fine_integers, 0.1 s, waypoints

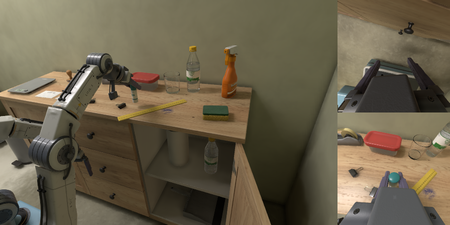R 795 -178 888, 75 3 -66, 5 -100 0, 24. L 570 76 491, 0 0 -100, 34 -94 0, 80. Camera 135 -643 1216, 78 37 -51, 39 -92 -8
79546,-17750,88802,-28487,-745,-12820,2377,57013,7638,49084,30920,5462,-34,8000

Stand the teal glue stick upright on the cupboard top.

83734,-15715,87486,-28267,-356,-13525,1592,57011,7628,49043,30929,5411,-56,8000
